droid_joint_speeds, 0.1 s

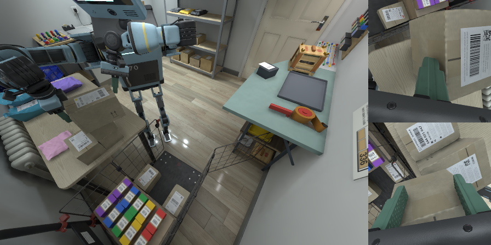R joints 138 52 -103 94 107 -108 114, 475 -343 1095, -18 -11 -98, -93 -30 20, 66. L joints 134 4 -88 107 -95 72 -67, 399 -137 1108, 35 -36 -86, 2 -92 39, 0. Torso joints 436. Base. Camera 1007 10 1490, -60 20 -77, 34 94 -2

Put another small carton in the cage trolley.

[-0.02, -0.02, -0.01, -0.04, -0.01, 0.00, -0.03, 0.40, -0.01, 0.00, -0.01, -0.03, 0.00, -0.01, -0.03, 1.00, 0.000, 0.019, 0.021, 0.07]
